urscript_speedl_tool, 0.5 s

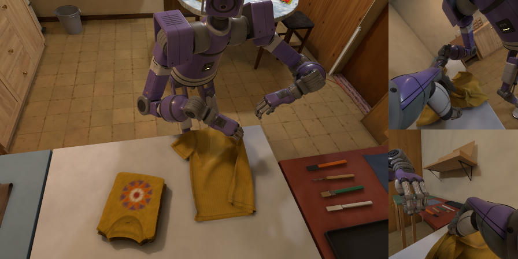R 230 751 583, 66 74 14, 57 -37 -73, 0, tips 13 44 125, 20 50 126, 4 51 125, -13 47 122. L 334 718 668, -22 98 -3, 94 22 25, 40, tips 15 -19 124, 21 -74 125, 4 -74 125, -13 -75 122. Base. Camera 1695, 4 79 62, 100 -5 0

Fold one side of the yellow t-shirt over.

speedl(in_tool([-0.011, 0.009, -0.003, 0.04, -0.06, -0.31]), a=5) # right
rq_move(255) # right
set_thumb([0.000, 0.000, 0.000]) # right
set_index([0.000, 0.000, 0.000]) # right
set_middle([0.000, 0.000, 0.000]) # right
set_ring([0.000, 0.000, 0.000]) # right
speedl(in_tool([0.022, -0.050, 0.015, -0.01, 0.01, 0.03]), a=5) # left
rq_move(149) # left
set_thumb([0.000, 0.000, 0.000]) # left
set_index([0.000, 0.000, 0.000]) # left
set_middle([0.000, 0.000, 0.000]) # left
set_ring([0.000, 0.000, 0.000]) # left
set_base([0.000, 0.000, 0.000])
